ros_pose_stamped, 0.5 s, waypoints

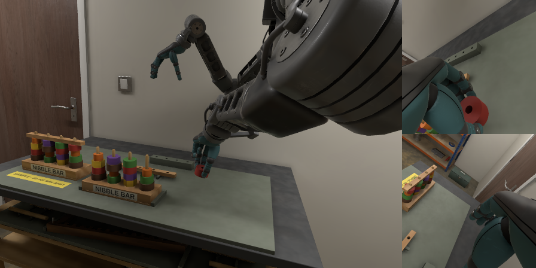R 483 -148 403, 0 0 -100, 100 0 0, 96, tips 15 -12 123, 21 106 124, 4 106 125, -13 107 122. L 238 120 143, 17 0 -99, -49 87 -8, 34, tips 15 -22 124, 25 -71 125, 6 -70 125, -10 -42 56. Base. Camera 94 735 400, 24 -94 -23, -96 -26 7
right_pose: {position: {x: 0.4834, y: -0.1475, z: 0.4026}, orientation: {x: 0.707, y: 0.707, z: 0.000, w: 0.000}}
right_gripper: {position: 0.0960}
right_thumb: {thumb_x: 0.0149, thumb_y: -0.0120, thumb_z: 0.1231}
right_index: {index_x: 0.0211, index_y: 0.1056, index_z: 0.1242}
right_middle: {middle_x: 0.0039, middle_y: 0.1063, middle_z: 0.1253}
right_ring: {ring_x: -0.0126, ring_y: 0.1067, ring_z: 0.1216}
left_pose: {position: {x: 0.2384, y: 0.1198, z: 0.1431}, orientation: {x: -0.256, y: 0.963, z: -0.020, w: 0.084}}
left_gripper: {position: 0.0340}
left_thumb: {thumb_x: 0.0151, thumb_y: -0.0216, thumb_z: 0.1240}
left_index: {index_x: 0.0245, index_y: -0.0708, index_z: 0.1252}
left_middle: {middle_x: 0.0060, middle_y: -0.0704, middle_z: 0.1250}
left_ring: {ring_x: -0.0098, ring_y: -0.0424, ring_z: 0.0565}
base: {forward: 0.0000, left: 0.0000, turn_left: 0.000}

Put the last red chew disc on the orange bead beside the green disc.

right_pose: {position: {x: 0.4834, y: -0.1474, z: 0.4026}, orientation: {x: 0.707, y: 0.707, z: 0.000, w: 0.000}}
left_pose: {position: {x: 0.4267, y: 0.1197, z: 0.2135}, orientation: {x: -0.258, y: 0.966, z: 0.000, w: -0.001}}
left_gripper: {position: 0.0195}
left_thumb: {thumb_x: 0.0168, thumb_y: -0.0426, thumb_z: 0.1186}
left_index: {index_x: 0.0229, index_y: -0.0592, index_z: 0.1223}
left_middle: {middle_x: 0.0063, middle_y: -0.0608, middle_z: 0.1217}
left_ring: {ring_x: -0.0098, ring_y: -0.0416, ring_z: 0.0569}
base: {forward: 0.0002, left: 0.0000, turn_left: 0.000}
